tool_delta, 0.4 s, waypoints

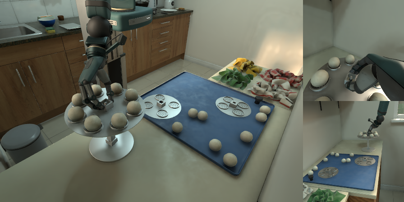R -130 308 413, 41 86 -29, -58 0 -82, 24, tips 14 26 124, 21 65 125, 4 66 125. Base. Camera 494, 2 59 81, 100 -3 0

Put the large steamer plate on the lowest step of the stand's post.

R477501538500500500485t504525492i499483494m500491497 B500500500
